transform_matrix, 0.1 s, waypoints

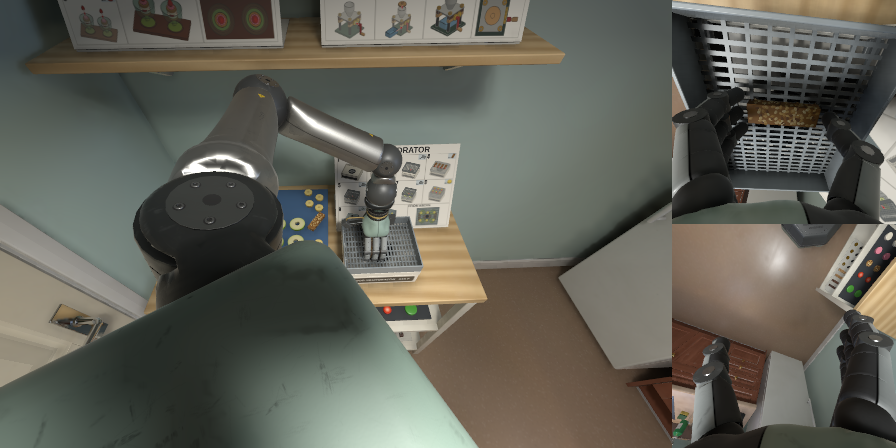R 489 -272 459, 0 0 -100, 0 100 0, 126, tips 0 -75 145, 23 74 147, 0 74 147, -23 74 147. L 431 389 98, 1 0 -100, 49 87 0, 93, tips 0 55 145, 23 -52 147, 0 -56 147, -23 -52 147. Base. Head 58 52. Camera 95 64 782, 33 52 -79, 85 -53 0
right matrix: -1.000 0.000 -0.001 0.489 0.000 1.000 0.000 -0.272 0.001 0.000 -1.000 0.459; gripper: 0.126; thumb: 0.000 -0.075 0.145; index: 0.023 0.074 0.147; middle: 0.000 0.074 0.147; ring: -0.023 0.074 0.147
left matrix: -0.872 0.490 0.006 0.431 0.490 0.872 0.001 0.389 -0.005 0.004 -1.000 0.098; gripper: 0.093; thumb: 0.000 0.055 0.145; index: 0.023 -0.052 0.147; middle: 0.000 -0.056 0.147; ring: -0.023 -0.052 0.147
base: 0.000 0.000 0.000
head: 1.008 0.910

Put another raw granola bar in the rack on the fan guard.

right matrix: -1.000 0.000 0.000 0.489 0.000 1.000 0.000 -0.271 0.000 0.000 -1.000 0.459
left matrix: -0.872 0.490 0.006 0.422 0.490 0.872 0.001 0.394 -0.005 0.004 -1.000 0.128; gripper: 0.091; index: 0.023 -0.054 0.147; middle: 0.000 -0.053 0.147; ring: -0.023 -0.054 0.147
head: 1.001 0.910
